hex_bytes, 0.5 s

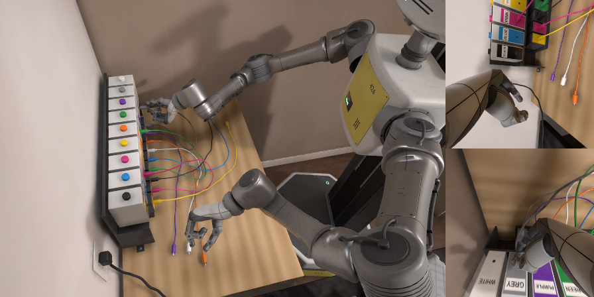R -251 815 820, -94 12 32, 5 98 -21, 6, tips 16 35 134, 17 67 136, 7 47 80, -11 44 71. L -29 791 274, -19 75 -64, 96 0 -29, 12, tips 15 -31 134, 16 -70 136, 6 -47 80, -11 -43 71. Base. Camera 966, 4 79 61, 100 -4 0

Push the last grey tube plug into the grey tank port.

800800800800800800FFF80A8408008077AD805800800800800800800800800800800800800E3B800800800800800800800800800800800800800800800
